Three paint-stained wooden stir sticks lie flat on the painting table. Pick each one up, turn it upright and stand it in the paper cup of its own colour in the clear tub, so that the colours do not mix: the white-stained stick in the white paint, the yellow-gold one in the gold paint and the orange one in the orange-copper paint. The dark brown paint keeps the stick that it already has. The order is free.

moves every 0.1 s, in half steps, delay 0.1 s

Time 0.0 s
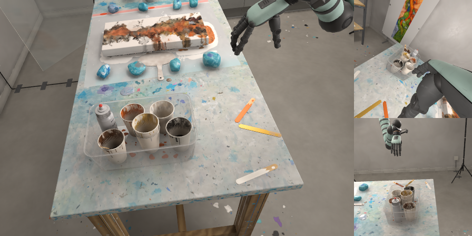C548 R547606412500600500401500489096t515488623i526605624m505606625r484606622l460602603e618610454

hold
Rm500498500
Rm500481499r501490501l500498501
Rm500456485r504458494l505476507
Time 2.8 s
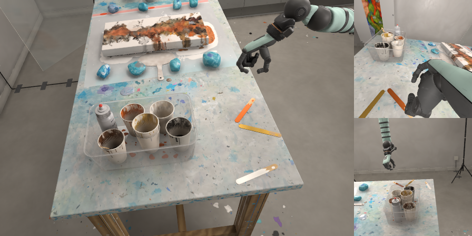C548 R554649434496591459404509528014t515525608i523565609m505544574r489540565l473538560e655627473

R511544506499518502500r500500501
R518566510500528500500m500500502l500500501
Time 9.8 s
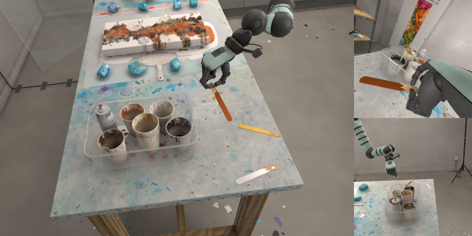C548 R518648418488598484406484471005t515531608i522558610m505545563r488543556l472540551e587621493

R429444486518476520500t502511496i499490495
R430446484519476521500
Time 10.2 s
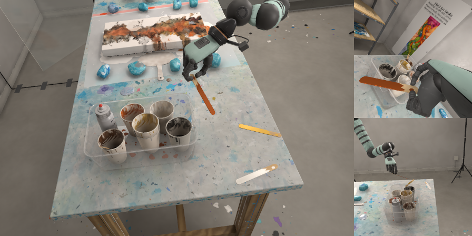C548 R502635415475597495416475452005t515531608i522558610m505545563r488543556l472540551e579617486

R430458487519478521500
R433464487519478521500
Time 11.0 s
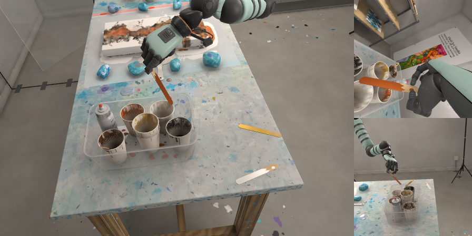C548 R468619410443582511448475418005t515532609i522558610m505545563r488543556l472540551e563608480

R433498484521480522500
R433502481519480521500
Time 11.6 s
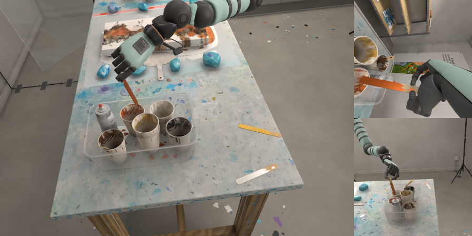C548 R446618404423563513473486405005t515532609i522558610m505545563r488543556l472540551e551600478

Rt502507497i499492496l500501500
Rt502505498i500494497
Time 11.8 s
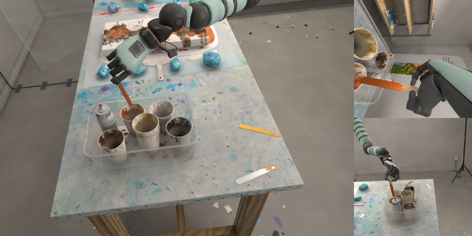C548 R443618403421560513475488404005t515532609i522558610m505545563r488543556l472540551e549599478

Rr500500501
R500504500m500500501l500499501
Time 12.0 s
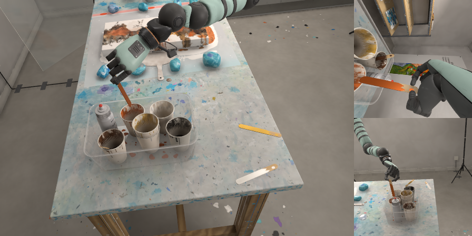C548 R443618403421560512476488404005t516531609i522558611m505545563r488543556l472540551e549599478

R500518500
R503534500
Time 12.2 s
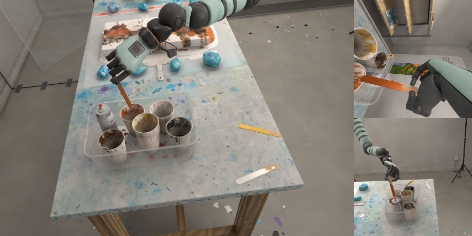C548 R443619403421560512476487404005t516531609i522558611m505545563r488543556l472540551e549599478

R503554500
R504570498
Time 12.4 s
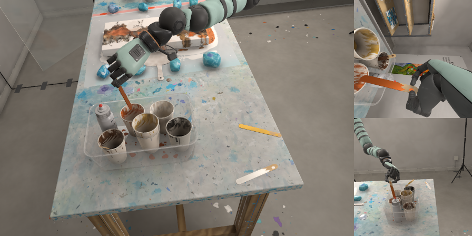C548 R443622403421560512476487404005t516531609i522558611m505545564r488543557l472540552e550599478

R506578499
R507578501
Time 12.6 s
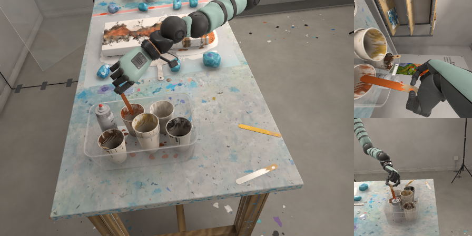C548 R443630403421560512476488404005t516531609i522558611m505545564r488543557l472540552e550600479

R506570499
R504558498
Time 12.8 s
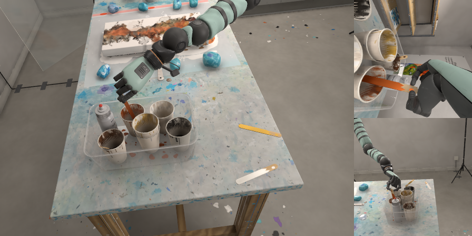C548 R444639403421560512476488404005t516531609i522558611m505545564r488543557l472540552e550600479

R503542500
R502530501
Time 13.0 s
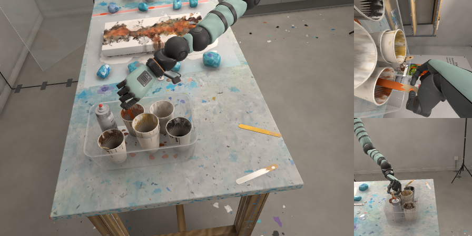C548 R445645403421560512476487404005t516531609i522558611m505545564r488543557l472540552e550599478

R500514500
hold
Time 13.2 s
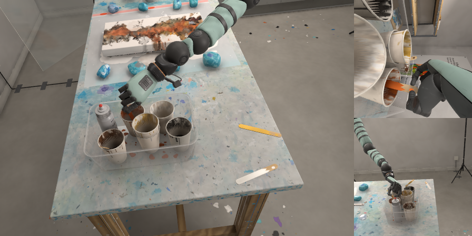C548 R445649403421560512476487404005t516531609i522558611m505545564r488543557l472540552e549599478

R500500500
hold
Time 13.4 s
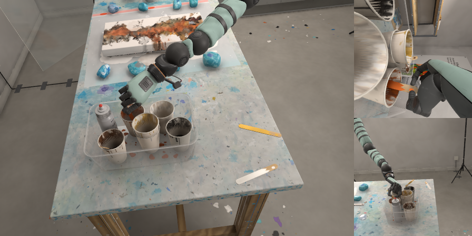C548 R445649403421560512476487404005t516531609i522558611m505545564r488543557l472540552e549598477

Rt501504498i500496498
R501498498t500501499i500499499
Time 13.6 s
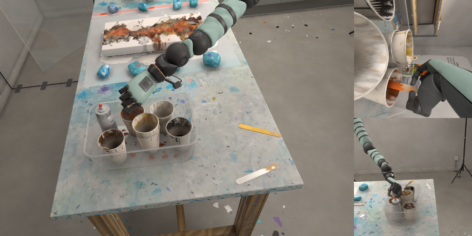C548 R445649403421560512476487404005t516531609i522558611m505545564r488543557l472540552e549598477

R504500498t500499500i500501500
R503500500
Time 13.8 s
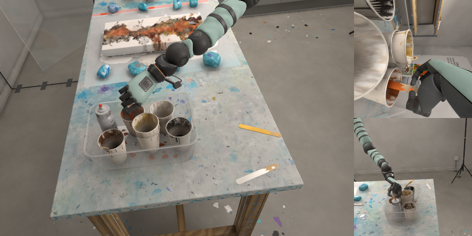C548 R445649403421560512476487404005t516531609i522558611m505545564r488543557l472540552e549598477

Rt500498500i500502500
Rt500497500i501505500m500499504r500499503l500499503
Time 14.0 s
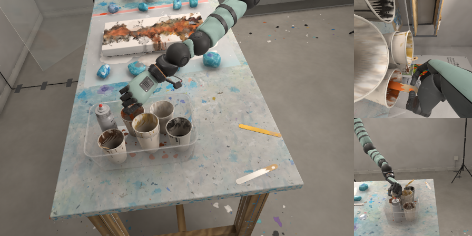C548 R446649403421560512476487404006t516531609i522559610m505545564r488543557l472540552e550599477

Rt500494500i501508499m500499507r500499505l500499505
Rm500499507r500499505l500498505
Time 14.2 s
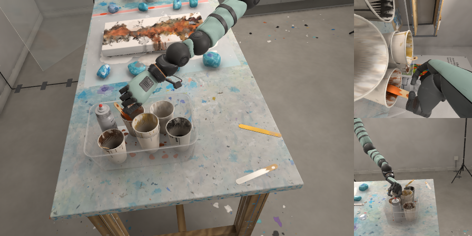C548 R445649403421560512476487404008t516530609i522560610m505544564r488542557l472539552e550599478

Rt500497500m500500506r500499505l500499504
R504498498m500500504r500499504l500499503
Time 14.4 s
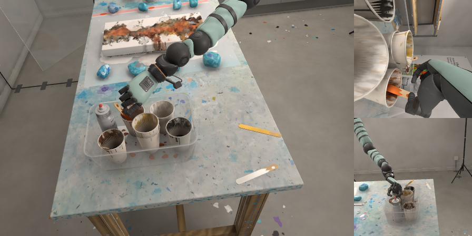C548 R445649403421560512476487404014t516526609i523566610m505543570r488542561l473538556e550599478

R518486494500496500500t500501500r500499504
R539474488500492497500
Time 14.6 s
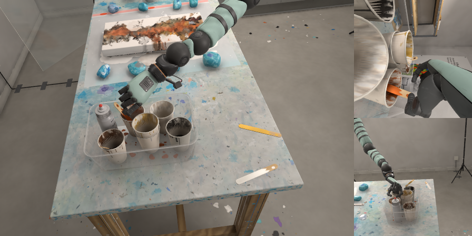C548 R446649403421560512476487404015t516525609i523567609m505543573r489541564l473538558e550599478

R566470482501490493500
R588472474499488492500
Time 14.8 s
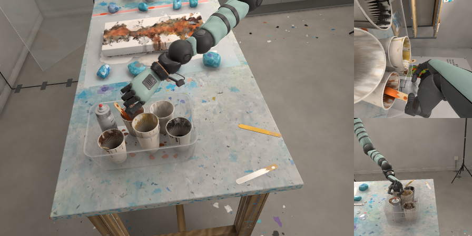C548 R450646402421561510478487403014t516526609i523567609m505543574r489540566l473537559e553602480

R601484471499486492500
R604496471502486491500
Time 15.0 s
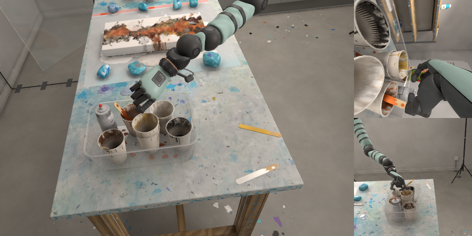C548 R459643399423564506482488402014t516526609i523567609m505543574r489540566l473537559e559607482

R603504468504488493500
R602508467504488493500
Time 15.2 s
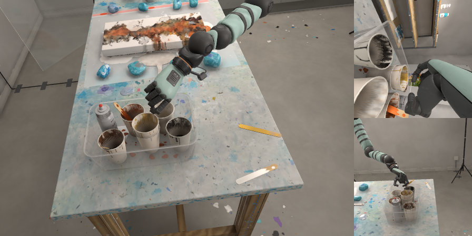C548 R468642396424565503486488402014t516526609i523567609m505543574r489540566l473537559e564611484

R601514468504490493500
R599518467504490493500
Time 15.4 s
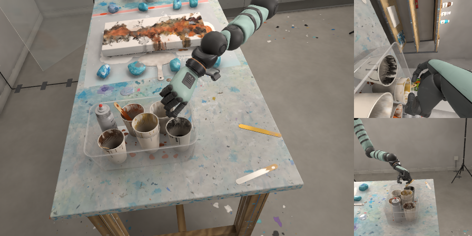C548 R482643392427568500492491401014t516526609i523567609m505543574r489540566l473537559e570613485

R600522466502490494500
R599524467502490494500
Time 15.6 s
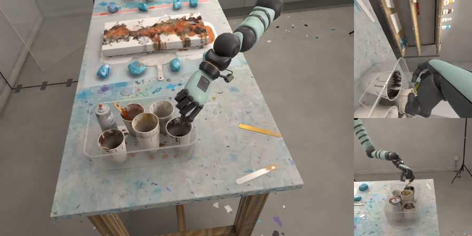C548 R494645388429570498495492400014t516526609i523567609m505543574r489540566l473537559e574615485

R600526466502488494500
R599526464502488494500
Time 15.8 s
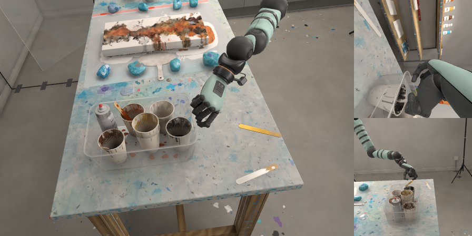C548 R505648384430571496499493400014t516526609i523567609m505543574r489540566l473537559e578616485

R597530463502490494500
R596532462499490494500
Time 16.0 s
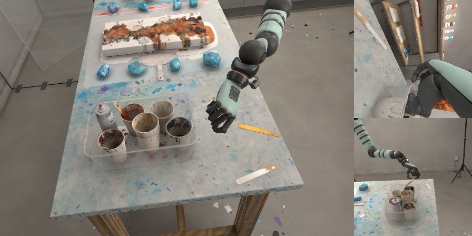C548 R516651380432573493504494400014t516526609i523567609m505543574r489540566l473537559e582617485

R594534461498488493500
R593538462499488492500
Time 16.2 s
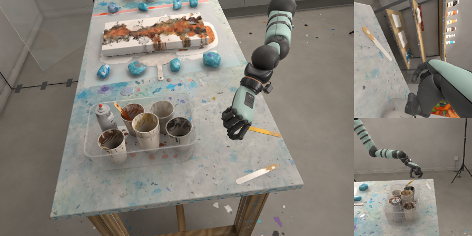C548 R527654376434574490507494400014t516526609i523567609m505543574r489540566l473537559e585617484

R590540462499486492500
R588544461499486492500
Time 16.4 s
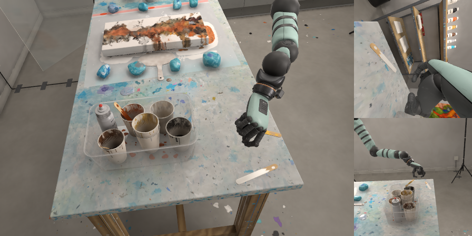C548 R537659372436576487511493401014t516526609i523567609m505543574r489540566l473537559e588617483

R584552463499486492500
R580554465499484492500
